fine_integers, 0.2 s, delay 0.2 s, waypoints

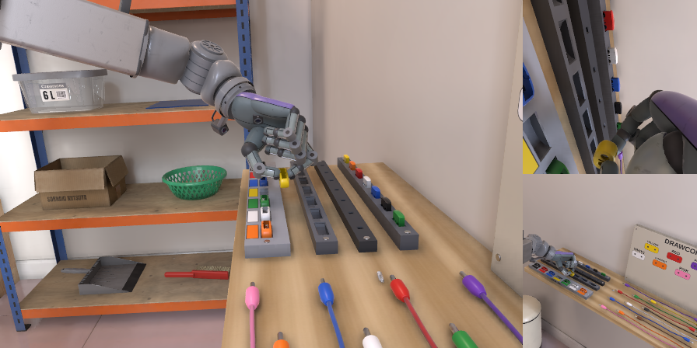R 648 278 50, 17 -70 -69, 97 23 0, 0, tips 17 37 103, 19 59 104, 7 33 71, -7 29 64, -18 31 57. Base. Camera 740 -242 212, -22 94 -28, 98 21 -5
64800,27837,5036,15149,19066,-6397,0,1728,3674,10326,1915,5870,10428,687,3251,7068,-749,2891,6379,-1754,3072,5693,0,0,0

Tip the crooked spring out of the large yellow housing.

63277,29451,4806,14160,17902,-7473,37,1751,3867,10156,1968,5418,10237,680,3212,7148,-773,2912,6335,-1616,3101,5884,-39,17,0
